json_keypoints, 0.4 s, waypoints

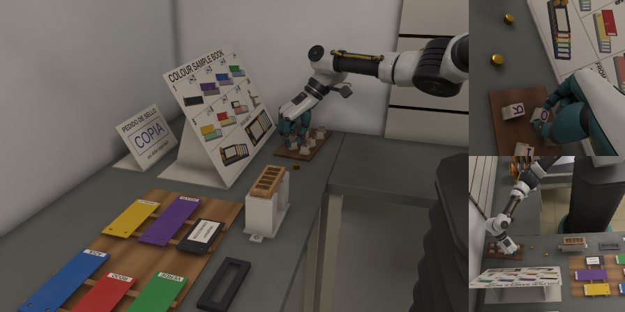R 422 -609 31, 7 -8 -99, 80 60 0, 6, tips 15 32 125, 15 62 127, 6 44 74, -10 40 66, -21 39 60. Base. Camera 271 501 496, 25 -87 -42, -96 -27 -1
{"arm": {"points": [414.5, -599.6, 150.4, 411.8, -617.0, 31.0, 432.9, -601.3, 31.1], "thumb": [14.8, 31.5, 125.3], "index": [15.3, 62.2, 126.7], "middle": [6.3, 43.6, 73.9], "ring": [-9.8, 39.9, 66.0], "little": [-21.4, 39.1, 59.5]}, "base": [0.0, 0.0, 0.000]}

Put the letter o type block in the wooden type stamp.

{"arm": {"points": [415.2, -599.5, 153.9, 414.9, -615.0, 34.4, 430.9, -603.1, 34.5], "thumb": [16.8, 50.4, 118.4], "index": [18.4, 44.5, 119.6], "middle": [6.3, 43.6, 70.9], "ring": [-9.8, 39.9, 63.0], "little": [-20.4, 39.1, 56.5]}, "base": [-0.1, 0.0, 0.001]}
